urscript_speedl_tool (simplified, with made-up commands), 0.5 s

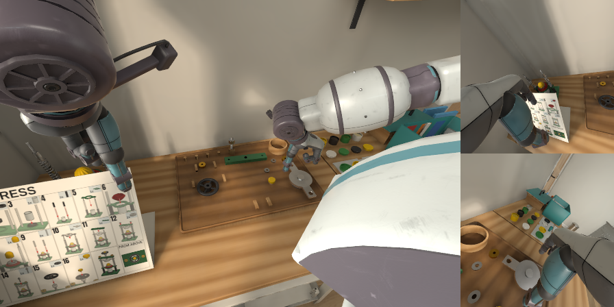R 260 528 539, 0 100 1, 95 0 30, 70, tips 21 -4 153, 21 120 155, 9 54 93. L -210 254 248, 0 100 -1, 79 0 -62, 46, tips 21 -12 153, 21 -103 155, 8 -54 93. Base. Head -52 42. Camera 639, 0 66 75, 100 0 0

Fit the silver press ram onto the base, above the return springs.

right: speedl(in_tool([-0.011, 0.023, 0.072, 0.00, 0.00, 0.10]), a=5)
right: rq_move(106)
right: set_thumb([0.000, 0.000, 0.000])
right: set_index([0.000, 0.000, 0.000])
right: set_middle([0.000, 0.000, 0.000])
left: speedl(in_tool([0.000, 0.000, 0.000, 0.00, 0.00, 0.00]), a=5)
left: rq_move(157)
left: set_thumb([0.000, 0.000, 0.000])
left: set_index([0.000, 0.000, 0.000])
left: set_middle([0.000, 0.000, 0.000])
set_base([0.000, 0.000, 0.000])
set_head([0.00, 0.00])
